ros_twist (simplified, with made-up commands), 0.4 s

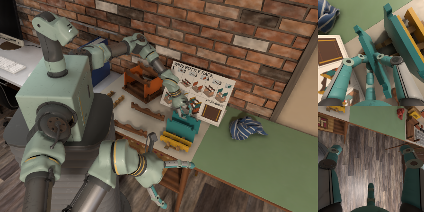R 408 -307 397, 61 26 -75, 56 -81 18, 142, tips 0 -82 147, 71 41 147, -71 41 147. L 584 285 102, 45 -27 -85, -50 -86 0, 6, tips 0 14 147, 5 -7 143, -6 -7 143. Base. Camera 323 -710 1020, 7 76 -64, 100 -4 6

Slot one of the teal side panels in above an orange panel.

right_twist: {linear: {x: 0.001, y: 0.000, z: 0.000}, angular: {x: 0.00, y: 0.00, z: 0.00}}
right_gripper: {position: 0.142}
right_thumb: {thumb_x: 0.000, thumb_y: 0.000, thumb_z: 0.000}
right_index: {index_x: 0.000, index_y: 0.000, index_z: 0.000}
right_middle: {middle_x: 0.000, middle_y: 0.000, middle_z: 0.000}
left_twist: {linear: {x: -0.001, y: 0.002, z: 0.114}, angular: {x: 0.01, y: -0.01, z: 0.02}}
left_gripper: {position: 0.019}
left_thumb: {thumb_x: 0.000, thumb_y: 0.000, thumb_z: 0.000}
left_index: {index_x: 0.003, index_y: 0.000, index_z: 0.003}
left_middle: {middle_x: -0.002, middle_y: 0.001, middle_z: 0.001}
cmd_vel: {linear: {x: 0.000, y: 0.000}, angular: {z: 0.000}}
